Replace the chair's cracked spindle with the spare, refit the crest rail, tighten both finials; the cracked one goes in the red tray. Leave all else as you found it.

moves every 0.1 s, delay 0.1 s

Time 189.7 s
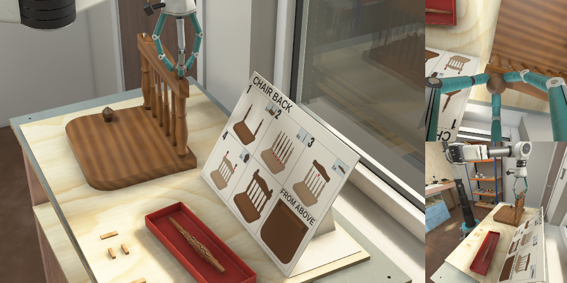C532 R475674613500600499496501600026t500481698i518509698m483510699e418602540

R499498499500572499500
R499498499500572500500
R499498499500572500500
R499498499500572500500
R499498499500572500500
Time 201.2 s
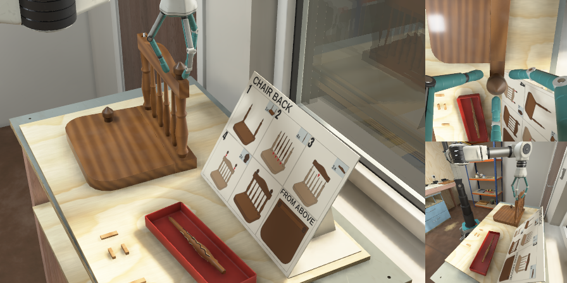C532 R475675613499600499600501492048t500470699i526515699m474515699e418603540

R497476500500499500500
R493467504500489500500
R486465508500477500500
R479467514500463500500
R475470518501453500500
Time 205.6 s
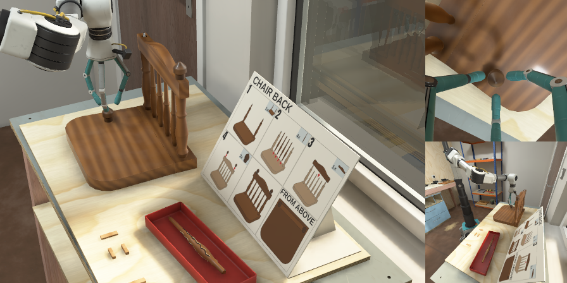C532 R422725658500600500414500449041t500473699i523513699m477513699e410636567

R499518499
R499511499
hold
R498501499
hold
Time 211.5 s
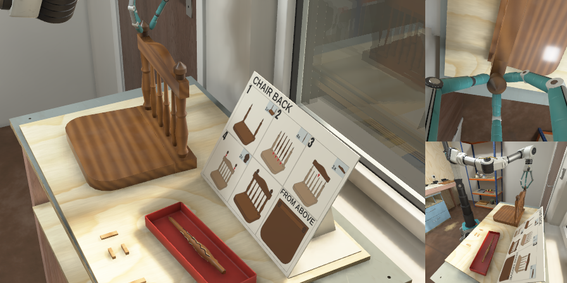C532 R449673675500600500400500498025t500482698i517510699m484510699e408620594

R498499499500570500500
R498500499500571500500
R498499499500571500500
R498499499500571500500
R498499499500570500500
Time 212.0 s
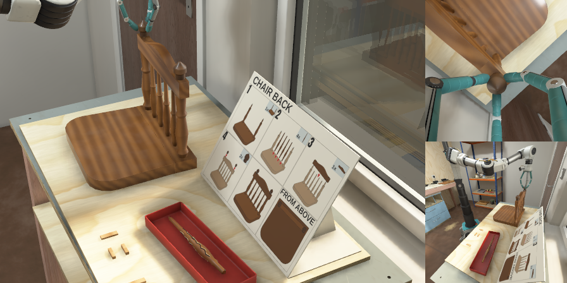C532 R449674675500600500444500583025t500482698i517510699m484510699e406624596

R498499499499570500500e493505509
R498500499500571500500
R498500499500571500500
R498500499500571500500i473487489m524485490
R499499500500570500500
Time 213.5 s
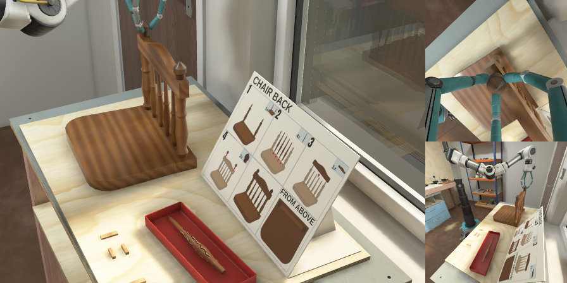C532 R449674675500600500568500427025t500482698i517510699m484510699e397634605

R499500499500549500500
hold
R499500498500511500500
hold
hold
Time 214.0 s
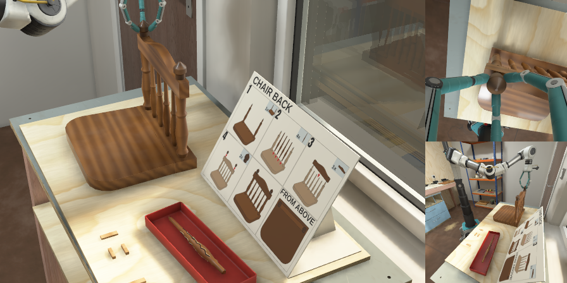C532 R449674675500600500513500401025t500482698i517510699m484510699e397634606

hold
R499499499
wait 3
R499499498500498500500t500511497i484492495m515492495
R499500498500494500500t500502499i497499499m503499499
R499500498500476500500t500499500i501500500m499500500
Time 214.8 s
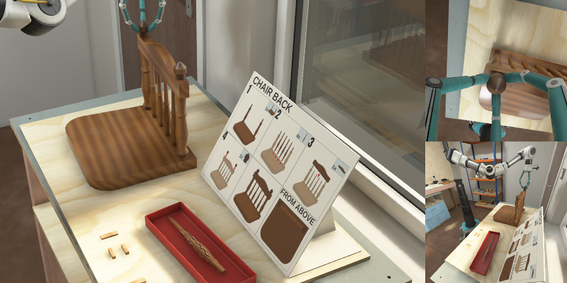C532 R449674675500600500513500401026t500481699i517510699m483510699e397634606

R499500498500455500500t500499500i501501500m499501500
R499499499500440500500t500499500i502501500m499501500
R499498499501433500500t500499500i502501500m498501500
R498497499501432500500t500498500i502501500m498501500e513487488
R498497498501431500500
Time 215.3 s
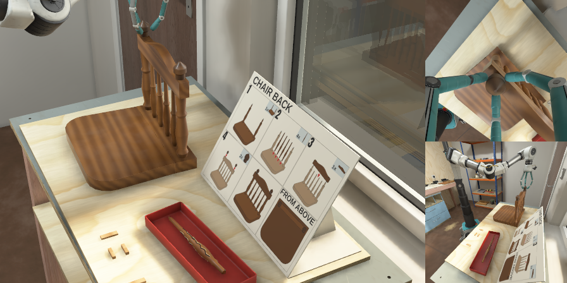C532 R449674675500600500572500430033t500478699i520512699m480511699e399632603

R498498499500431500500
R498498499500431500500t500499500i501500500m499501500
R498499499500431500500t500499500i502501500
R498498499501431500500t500499500
R498498498500431500500t500499501i501500501
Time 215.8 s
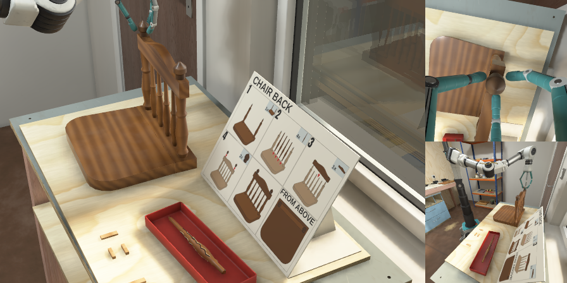C532 R449674675500600500598500520037t500475699i522513699m478512699e404628598

R498498498500431500500
R498498499500431500500m499500500
R498498499500431501500e506486497
R498498499500431501500
R498498499500431500500
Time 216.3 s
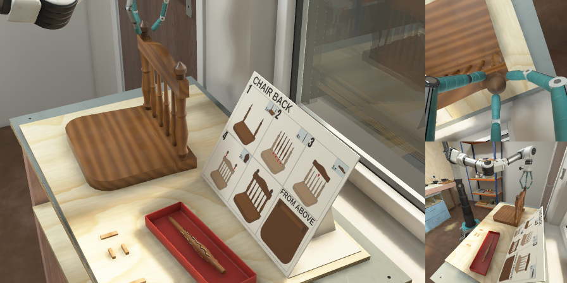C532 R449674675500600500529500596038t500474700i522513700m478512699e407623595

R498498499500431500500
R498498499500431500500
R498499499500431500500
R499498499500431500500
R498498499500431500500
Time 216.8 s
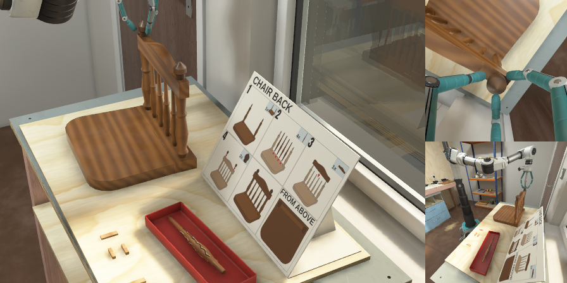C532 R449674675500600499445500583038t500474700i522513700m478512699e408620594

R498498499500431500500
R498499499500430500500
R498498499501430500500
R498498498500431500500
R498498498500431500500e503490498
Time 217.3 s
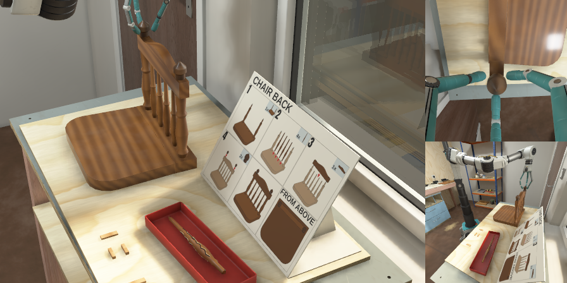C532 R449674675500600500400500500038t500474700i522513700m478512699e409618593

R498499499500431500500
R498498499501434500500
R498498499500453500500
R498498499500474500500
R498498499
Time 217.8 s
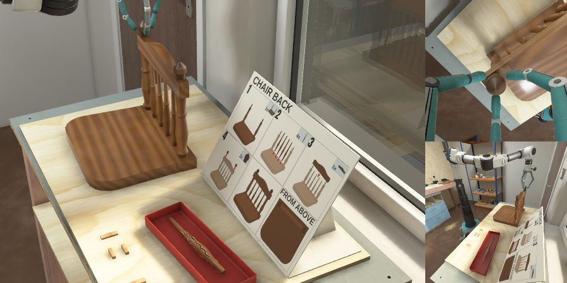C532 R449674675500600500434500425038t500474700i522513700m478512699e411615591

hold
hold
hold
R498498499501501500500t500506500i495497500m504498501
R498497499501502500500
R499497499500503500500t500505500i495497500m504498500
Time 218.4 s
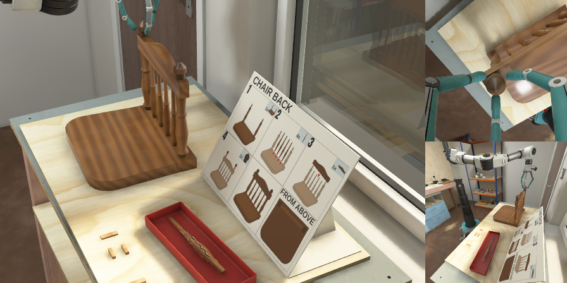C532 R449674675500600500438500422036t500476700i521512700m478512699e411615591

R498497499500507500500t500504498i495498498m505498498
R498498499500526500500t500510496i488493495m512493495
R498498499500547500500t500514495i482490493m517490493
R498498498500563500500t500514496m517489494
R498498499500570500500i482491493
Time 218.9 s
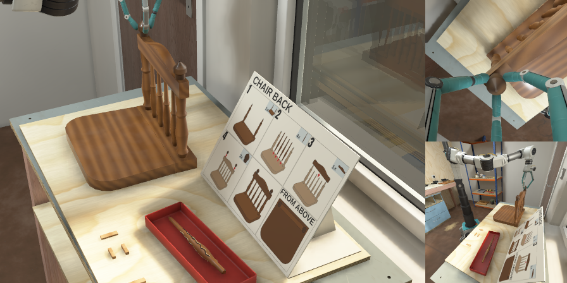C532 R449674675500600500421500439026t500481699i517509699m483511699e410616591

R498498499500573500500i481491493m516488494
R498498499500574500500
R498498499500574500500t500515495i479490492m518487493
R498498499500574500500t500517495i476489491m521485492e497504507
R498498499500574500500t500519493i474487489m523484490
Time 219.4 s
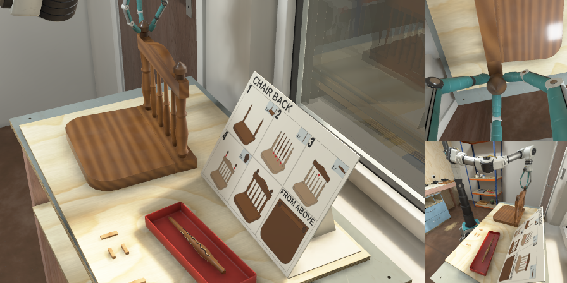C532 R449674675500600500406500535026t500482699i517509699m483511699e409619592

R498498499500574500500i473487489m523483490
R498498500500574500500
R499498500500574500500t500518494
R499498500500574500500
R499498499500574500500
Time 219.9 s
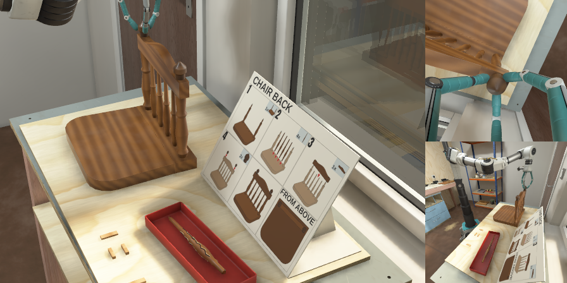C532 R449674675500600500483500599025t500482698i517509699m483510699e408622594

R499498499500574500500e495506508
R499498499500574500500t500519494i473489489m522484490
R499498499500574500500
R499498499500575500500
R499498499500575500500
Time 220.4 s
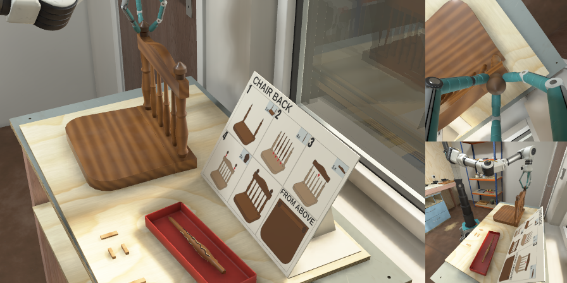C532 R449674675499600500583500556025t500481699i517509699m483510699e405626597

R499498498499574500500
R499498498499574500500e491507511
R499498498500574500500
R499498498500574499500
R499498498500574499500
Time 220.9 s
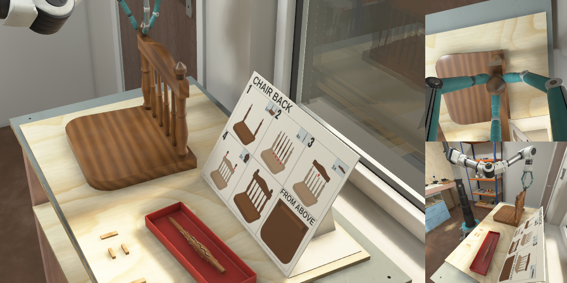C532 R449674675499600500590501456025t500481699i516509699m482509699e401631600

R498498498499574500500
R498498498500570500500e489505514
R498498498500551500500
hold
Ri475488490m525485490
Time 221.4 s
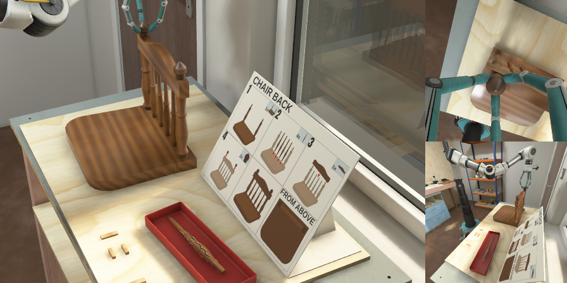C532 R449674675500600501524501403025t500481699i516509699m482509699e398634604

hold
hold
hold
Rt500510497i487493496m513492496
R498498498500495500500t500501500i500500501m500500501
R498498498500477500500t500499500i501501500m499500500
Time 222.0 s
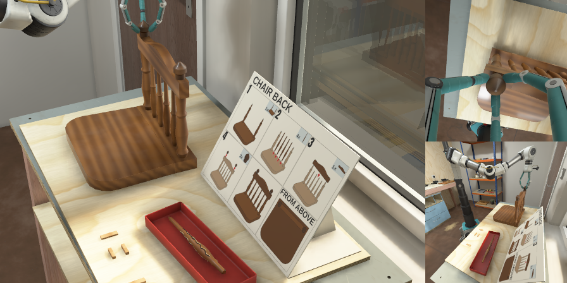C532 R449674675500600500516500401027t500481699i517510699m481510699e397634605

R498498498500456499500t500499500m499501500
R498498499500441499500t500499499i501501499m499501499
R498498499500434500500t500498500i502501500m498502500
R498498499500432500500t500498500i503501500m498501500e512486490
R498498499500431500500
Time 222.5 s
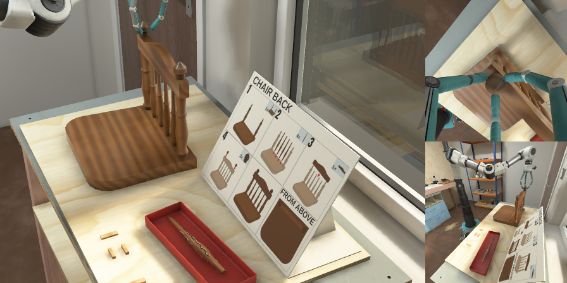C532 R449674675500600500573500432033t500477699i519511699m479511699e400632602

R498498499500431500500i502501500
R498499498500431501500t500499500i502501500m499501500
R498498499500432501500t500498500
R498498499501432501500
R498498499501432500500m500501500
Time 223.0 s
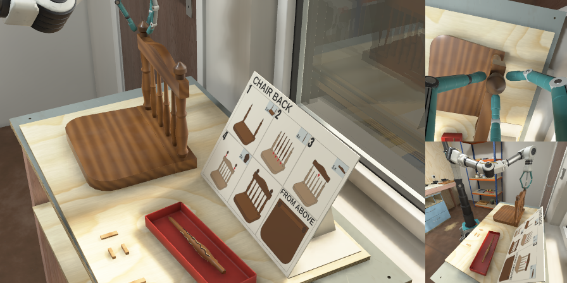C532 R449674675500600500598500522038t500475699i522513699m478512699e404628598

R498498499500431500500
R498498499500431500500e506487496
R498498499500431500500
R498498498500431500500
R498498498500431500500
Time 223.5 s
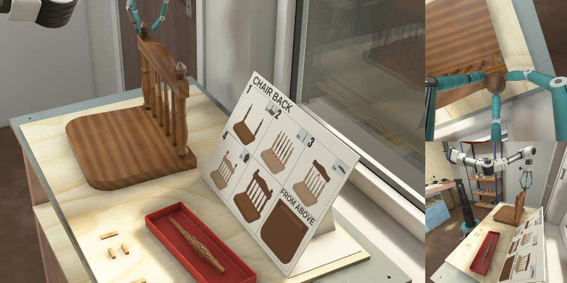C532 R449674675500600500537500593039t500474699i522513699m478513699e407623595

R498498499500431500500
R498499499500431500500
R499499499500431500500
R499498499500431500500
R498498499500431500500
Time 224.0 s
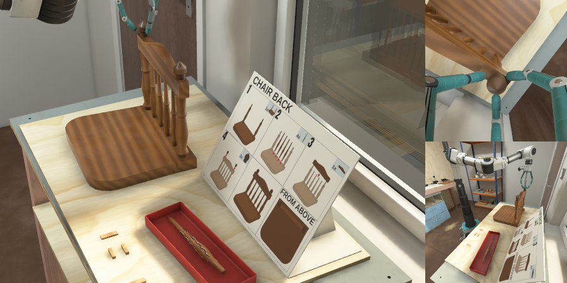C532 R449674675500600500436500577039t500474699i522513699m478513699e409620593

R498498499500431500500
R497498499500431500500
R498498499500431500500e502492499
R498498498500431500500
R498498498500431500500
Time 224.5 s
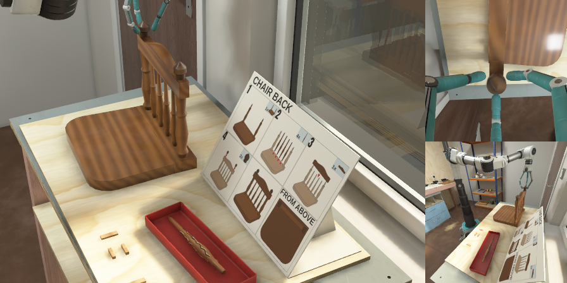C532 R449674675500600499400500500039t500474699i522513699m478513699e409618592

R498498499500431500500
R498499499500435500500
R498499499500453500500
hold
hold
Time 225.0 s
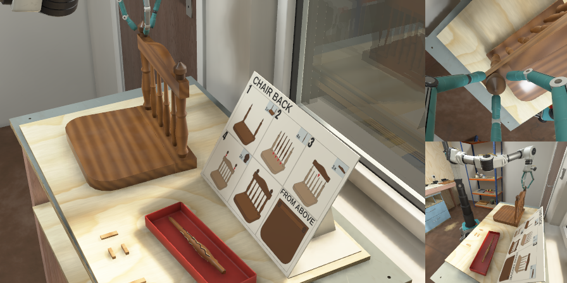C532 R449674675500600499434500425039t500474699i522513699m478513699e410616591

R498498499501497500500
hold
hold
R498498499500500500500
Rt500504500i497498500m504498500
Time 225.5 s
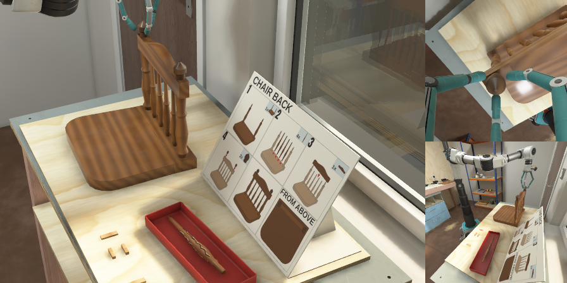C532 R449674675500600500438500421039t500474699i522513699m478513699e411616591

R498497500500502500500
R498497499500503500500t500504500i497498500m504498500
R498497499500504500500t500504500i497498500m503498500
R498498499500515500500t500501500i498499500m503498499
R498498499500536500500t500506498i491495497m510494496
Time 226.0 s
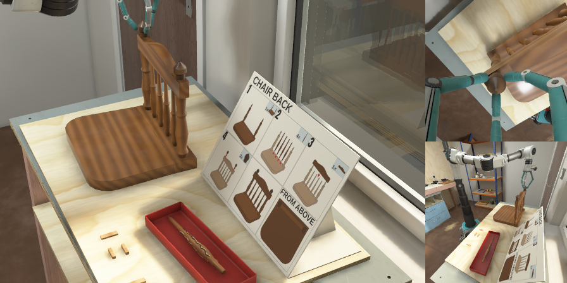C532 R449674675500600500435500424029t500479699i519510699m482511700e410615591

R498499499500556500500t500511496i484491494m516490494e498502504
R498499499500568500500t500512496i482491494m516489494
R498498499500572500500i482492494
R498498499500573500500i482493494
R498498499500574500500t500512496i481492493m517488493
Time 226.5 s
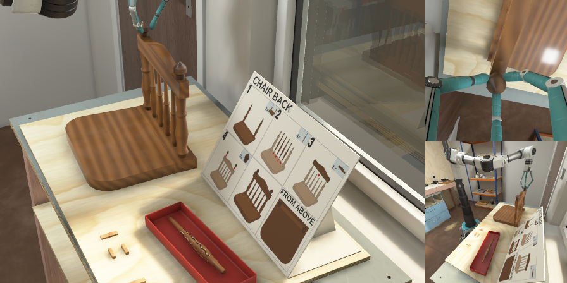C532 R449674675500600500400500494026t500481698i518509699m484510699e410617592

R498498499500574500500t500514495i479491492m519487492
R498498499500574500500t500511497i482493494m515489494
R498498499500574500500t500513496i480492493m518488493
R498498499500574500500t500511497i483493494m515489494e496505507
R498498499500574500500t500513496i480492493m518488493
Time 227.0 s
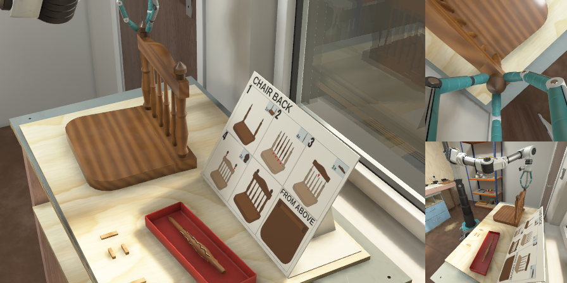C532 R449674675500600500444500583026t500481698i517509699m484510699e409620593

R498498499500575500500t500515495i477491492m520486492
R498499499500575500500t500517494i475489490m523485490
R499499499500574500500t500511497i483494494m515489494
R499498499500574500500t500513496i480492493m518488493
R499498499500574500500t500512497i481493494m517489494e494506509
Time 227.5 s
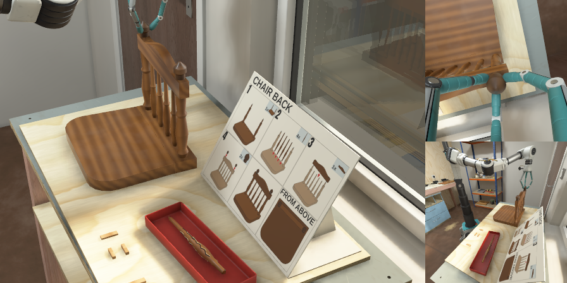C532 R449674675500600500553500585026t500481698i517509698m483509699e406624595

R499499499500574500500t500511497i483494494m516490494
R498499499500574500500t500514496i480493493m518488493
R498499499500574500500t500516495i478491492m521487492
R498499499500574500500t500514496i481492493m518489493
R498499499500574500500t500511496i483494494m516490494e492507511
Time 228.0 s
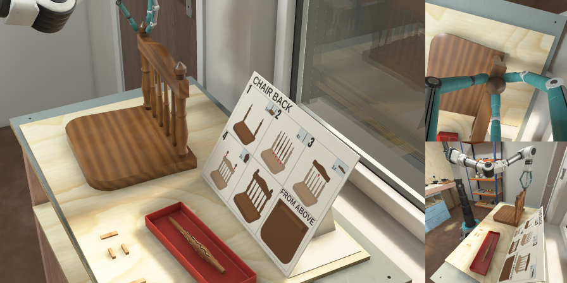C532 R449674675500600500600500507026t500481698i517509698m483509699e404627598

R498499499500574500500t500512496i482493494m518489494
R498499499500574500500t500514495i479491492m520488492
R498499499500574500500t500516495i477490491m523486491
R498499499499574500500t500517494i476489490m524485490
R498499499499562500500e490504513
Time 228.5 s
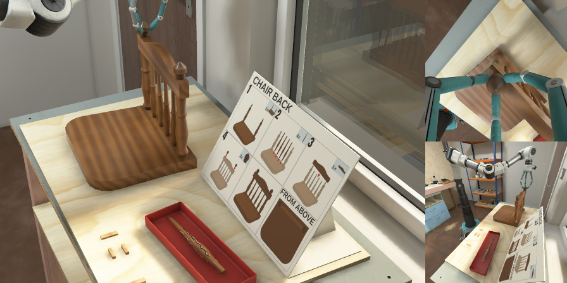C532 R449674675500600501547501412025t500481698i516509698m483510699e399633603

R498499499500540500500t500517495
R498498499500519499500t500513496i480491492m521488492
Rt500515495i477489491m523486490
Rt500510497i484493494m517490494
hold
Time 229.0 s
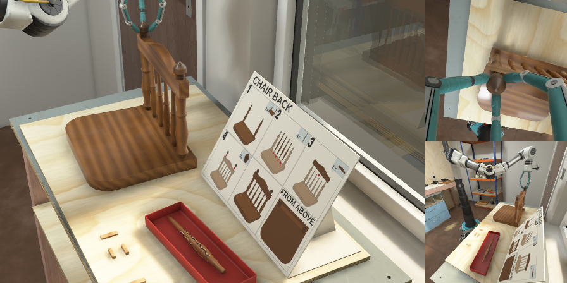C532 R449674675500600500514500401025t500481698i516509698m483510699e398634605

Rt500508498i488495496m513492496
R498499499500499500500t500503500i495498499m504497499
R498499499500494500500t500499500i501500500m499500500
R498499499500476500500i501500500
R498499499500456500500t500498500i501501500m499501500
R499498498500441500500t500498500i501501500m499501500
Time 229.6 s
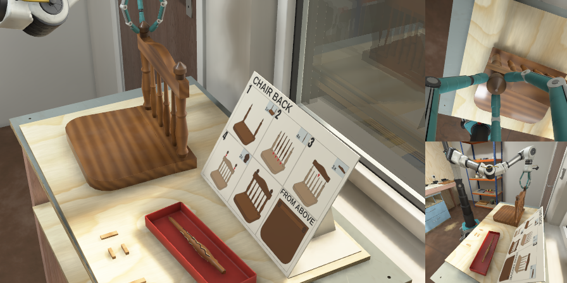C532 R449674675500600500528500404030t500479698i519511699m481510699e398633604

R498498498501434500500
R499498498501432500500t500500499
R498498499500431500500t500499500i502501500m498501500e511486490
R498498499500431500500t500498501
R498498499500431500500i502501500m498501500
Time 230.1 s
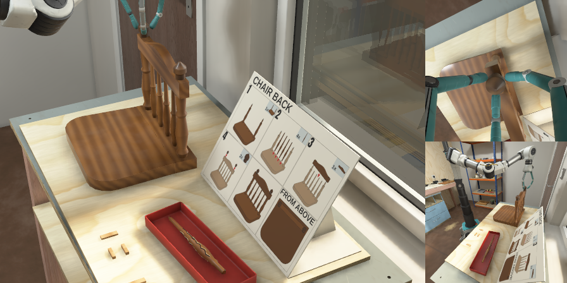C532 R449674675500600500594500465034t500477698i520512699m479512699e402630600

R498498499500431501500t500498501m499501500
R498498499500431501500
R498498499500431501500
R498499499500431500500
R499498498501431500500
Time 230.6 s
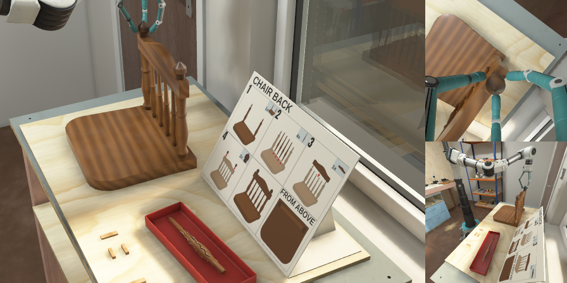C532 R449674675500600500576500565038t500475699i522513699m478513699e406625597

R498498498501431500500t500499500
R498498499500431500500e505488496
R498498499500431500500
R498498499500431500500
R498499499500431500500
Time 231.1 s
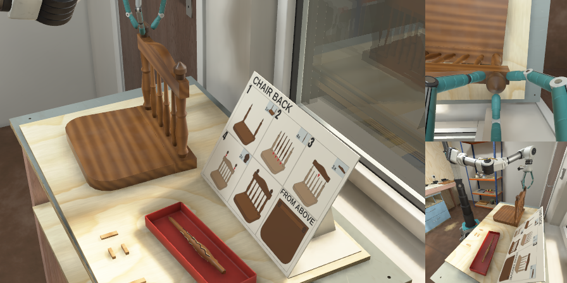C532 R449674675500600500498500600039t500474699i522513699m478513699e408622594

R498498498500431500500
R498498499500431500500
R498498499500431500500
R498499499500431500500
R498498499500431500500
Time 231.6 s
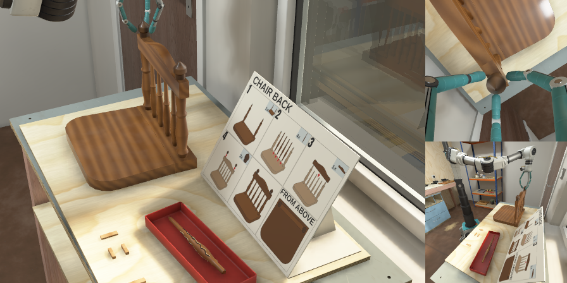C532 R449674675500600499416500554039t500474699i522513699m478513699e409619593

R498498499500431500500
R498498499500431500500
R498498499501431500500
R499498499501431500500e503491499
R498498498501434500500
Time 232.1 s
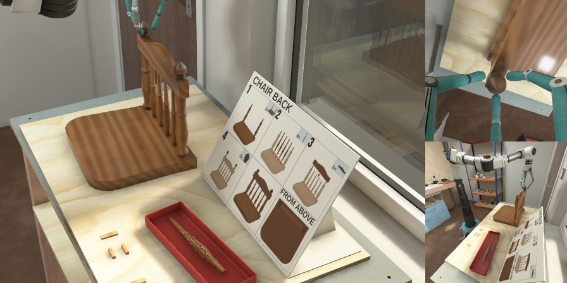C532 R449674675500600500412500452039t500474699i522513699m478513699e410616592

R498498498500452500500
hold
hold
hold
hold
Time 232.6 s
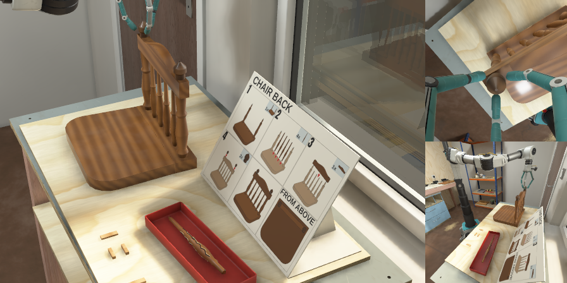C532 R449674675500600500439500421039t500474699i522513699m478513699e411615591

hold
R498499499500501500500t500504500i497498500m504498500
R498499499500502500500
R498499499500503500500t500504500i497498500m504498500
R498498499500507500500t500504500i497498500m503498500
R498498499500524499500t500501500i498499500
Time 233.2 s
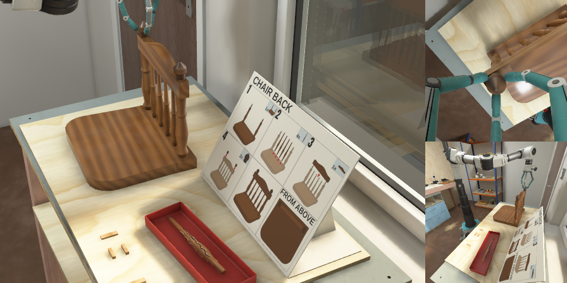C532 R449674675500600500437500422030t500479699i519511699m481511699e411615591

R498498499500544499500t500508497i490494496m511494496
R498499499500559500500t500514495i481490493m519489492
R498498499500565500500t500516495i478489492m522486491
R498498499500568500500t500515495i478490492
R498498499500568500500t500511497i483493494m515488494
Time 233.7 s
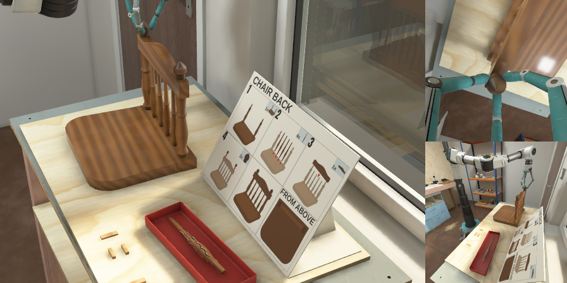C532 R449674675500600500403500477026t500481698i518509698m484511699e410616592

R498498499500569500500e497503505
R498498499500569500500
R498498499500569500500i482494495m515488494
R498498499500569500500
R498498499500569500500t500512496i481493494m516487493
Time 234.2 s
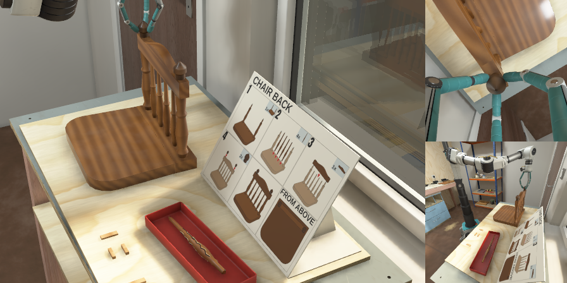C532 R449674675500600500433500574026t500481698i517509699m483510699e409619593

R499498499500569500500t500511497i483494494m515488494
R499499499500569500500
R499498499500569500500t500514496i480493493m518487493
R499498499500569500500t500516495i477491492m521486492
R499499499500569500500t500518494i475490490m523484490e496505507
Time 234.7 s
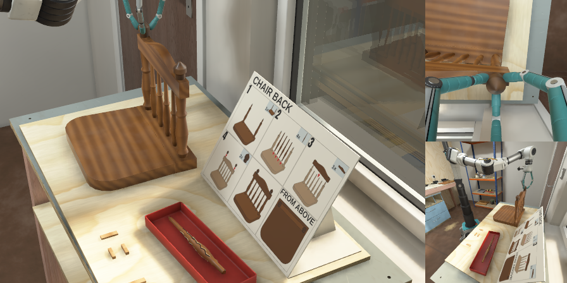C532 R449674675499600500514500599026t500481698i517509699m483510699e408622594

R498498499500569500500
R498498499499569500500
R499499499499569500500
R499499499500569500500
R498498499500569499500
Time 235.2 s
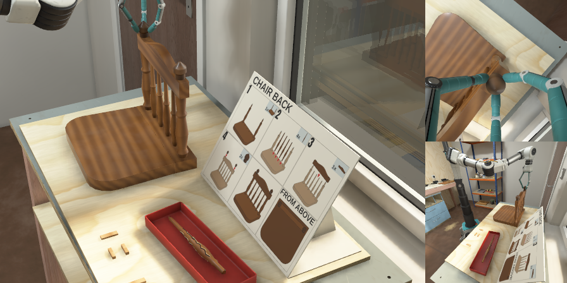C532 R449674675499600500590501544025t500481698i516509698m483509699e406625596

R498498498500569499500
R498499499500569500500e492508509
R498498499500569500500
R498499499500569500500
R498499499500569500500
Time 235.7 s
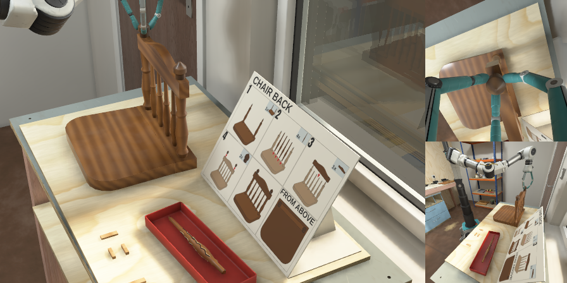C532 R449674675500600501582501442025t500481698i516509698m483509699e402631600

R498499499500569500500e490506513
R498499499499565500500
R498499499499547500500
Rt500517494i477489491m525486490
R498498499500510499500
